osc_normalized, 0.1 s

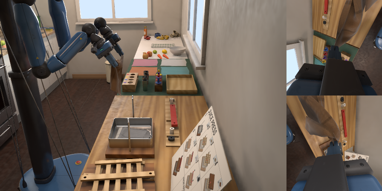R 463 -117 315, 55 -1 -84, 83 -3 55, 2. L 474 122 315, 54 -8 -84, -84 1 -54, 2. Base. Camera 662 -1465 709, -3 92 -40, 100 2 -3

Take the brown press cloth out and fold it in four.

[-0.004, 0.007, 0.000, 0.016, 0.000, -0.057, 1.00, 0.062, -0.012, 0.002, -0.002, 0.010, -0.063, 1.00, 0.000, 0.000, 0.000]
